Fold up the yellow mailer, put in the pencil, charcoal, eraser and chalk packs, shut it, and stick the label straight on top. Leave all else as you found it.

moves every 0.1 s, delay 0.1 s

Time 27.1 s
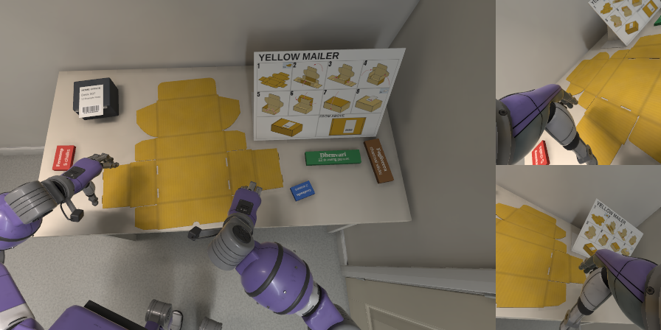C572 R494693281500600500531500595096t515488623i521606624m504606625r487607622e543669212 L399700301500600500469500405096t515512623i521394624m504394625r488393622e332690251

hold
R500498500 L500498500
R500492500e499496500 L500492500e503498501
R500485499e498490499 L500485499e504493501
R500479499e497484499 L500480499e505488501
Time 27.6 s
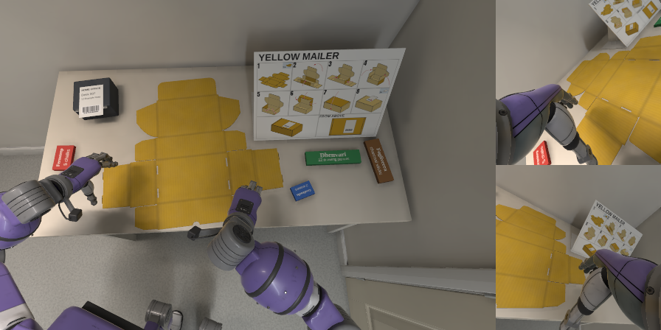C572 R494690281500600500531500595096t515488623i521606624m504606625r487607622e542667212 L399696301500600500469500405096t515512623i521394624m504394625r488393622e333688251

R500475500e497481499 L499475500e506485502
R500473500501500500500e497479499 L500473500501500500500e506483502
R500479500e498481498 L500479500e504484500
R500479500e497481498 L500479500e504483500
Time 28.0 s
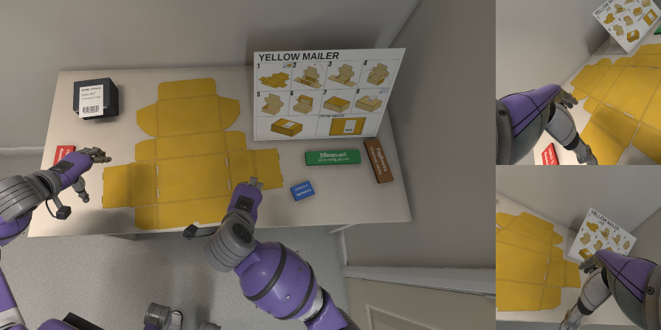C572 R494679281500600501531499595096t515488623i521606624m504606625r487607622e541659212 L398686301500600500469501405096t515512623i521394624m504394625r488393622e335682252

R500479500e497479499 L500478501e503481500
R500479500e497480499 L500479500e503482500
R499480500e498481499 L500480500e503483500
R500480500e498480499 L501480500e503483500
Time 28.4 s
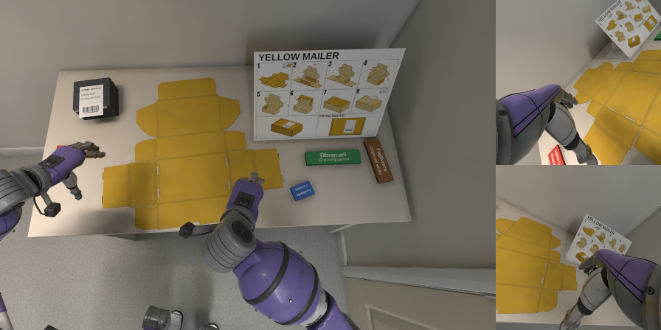C572 R494670281500600501531499595096t515488623i521606624m504606625r487607622e540650211 L398677301500600501469501405096t515512623i521394624m504394625r488393622e337674252

R500481500e498481498 L501481500e503483500
R500481500e498481499 L500481500e503484499
R500480501e498480499 L499480500e503483499
R500480501e498479498 L500480500e503482499
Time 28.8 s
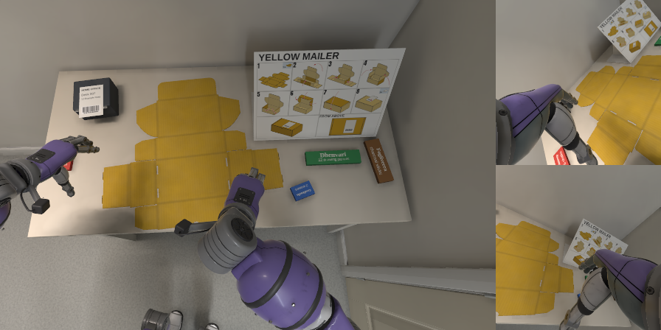C572 R494661281500600501531499595096t515488623i521606624m504606625r487607622e539642210 L398668301500600500469501405096t515512623i521394624m504394625r488393622e338667252

R500484500e499481498 L500484500e502483498
R501490500499500500500e499487498 L500490501499500500500e502489498
R501497500 L500497501e502497499
hold
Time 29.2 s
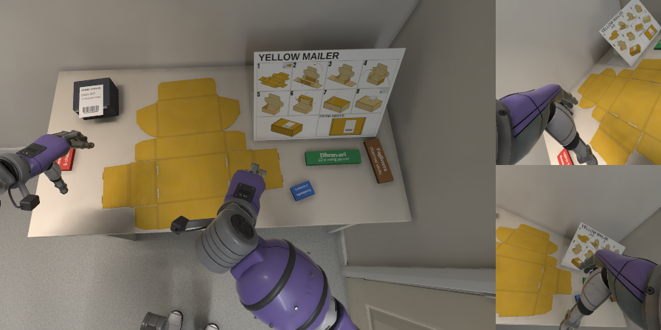C572 R494657281500600500531500595096t515488623i521606624m504606625r487607622e539636209 L398663301500600500469500405096t515512623i521394624m504394625r488393622e339662251

R500500500
hold
R500499500
L501500500
L503504501500501500500
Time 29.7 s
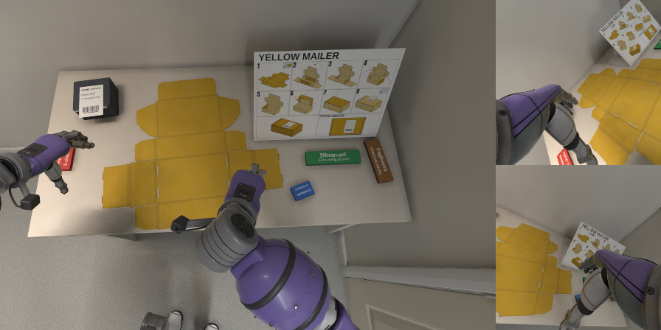C572 R494657281500600500531500595096t515488623i521606624m504606625r487607622e539636210 L399664301500600500469500405096t515512623i521394624m504394625r488393622e339662251

L509514503499504499500e509514502
L516527505497507498500e516527502
L522539505496509497500e520537499
L524547504496509495500e523544494
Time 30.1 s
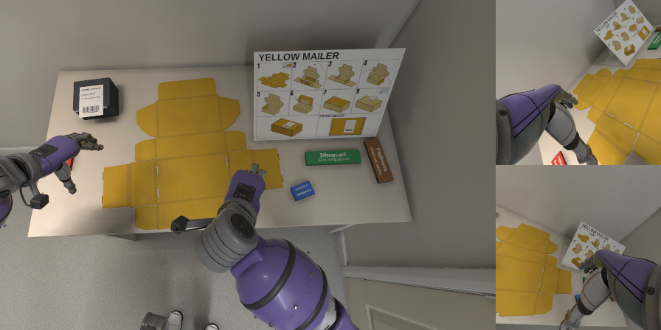C572 R494657281500600500531500595096t515488623i521606624m504606625r487607622e539637210 L404672302502600496462497407096t515512623i521394624m504394625r488393622e345672251

L522553501495508495500e524548488
L518551498495506495500e523544483
L513545495495504496500e519536482
L508534495496503497500e513526485
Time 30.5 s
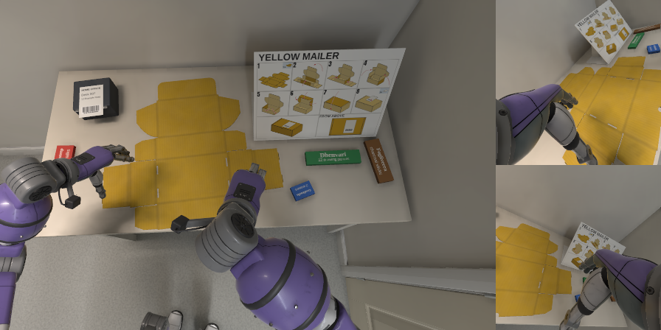C572 R494657281500600500531500595096t515488623i521606624m504606625r487607622e539636210 L413694302509599488452494412096t515512623i521394624m504394625r488393622e354691245

L504517497e506513492
L501505499
hold
hold
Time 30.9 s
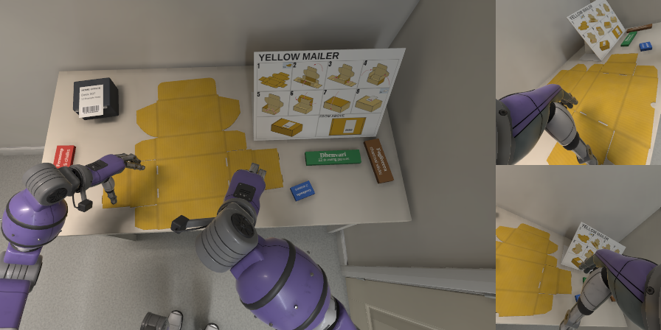C572 R494657281500600500531500595096t515488623i521606624m504606625r487607622e539636210 L414700301510598486450493414096t515512623i521394624m504394625r488393622e356694243

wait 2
R497501500500500502500
R493503500500500505500
R488506501500500509500
R482507501500500513500e502508499
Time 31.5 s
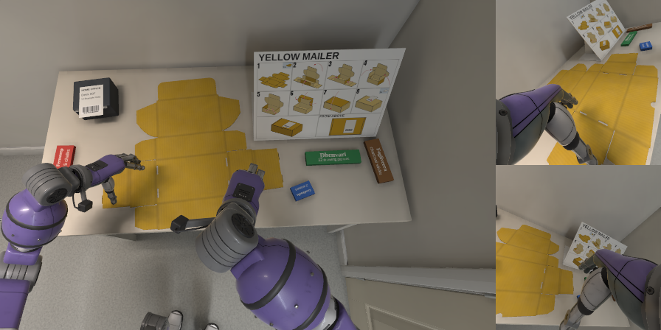C572 R492658281495600500531501595096t515488623i521606624m504606625r487607622e539638210 L414700301510598486450493414096t515512623i521394624m504394625r488393622e356694243

R476508500499500518500e502507498
R472507498499500522500e503511497
R467506497498501527500e504513496
R463506496496503531500e503517497
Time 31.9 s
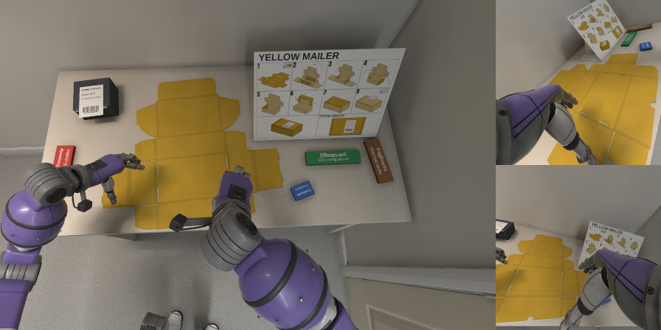C572 R480661281468595499529511595096t515488623i521606624m504606625r487607622e540643209 L414700301510598486450492414096t515512623i521394624m504394625r488393622e356695243

R460499495494504535500e502517497
R460493493492505538500e503518495
R461486492489507543500e503520493
R465480492485508546500e503522492
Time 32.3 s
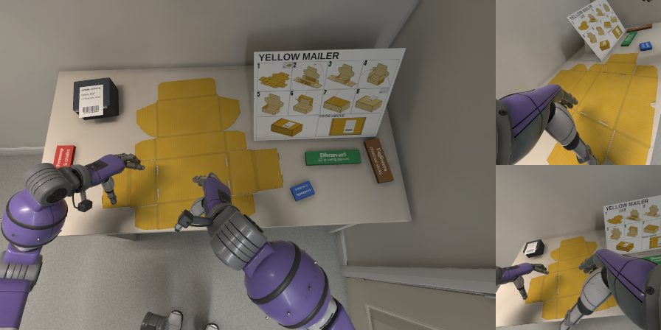C572 R461659278424565495523534591096t515488623i521606624m504606625r487607622e541650207 L414700301510598486450493414096t515512623i521394624m504394625r488393622e356694243

R471473494481510550500e503522491
R480466497477511553500e503526489
R492460501474512556500e502527488
R506459507470512558500e503525486
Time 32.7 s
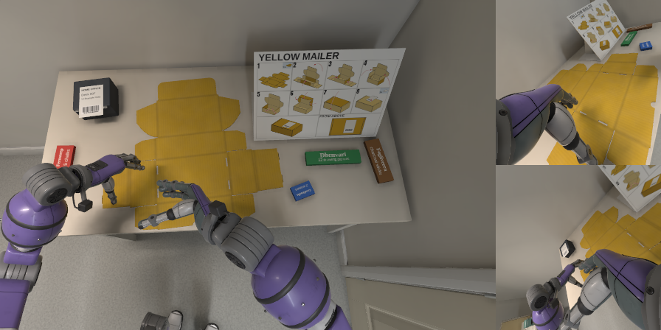C572 R449643277400495500497567574096t515488623i521606624m504606625r487607622e542660203 L414700301510598486450493414096t515512623i521394624m504394625r488393622e356694243

R520460512466512561500e502523485
R533463517463511562500
R545469522460509565500
R554478525459506568500
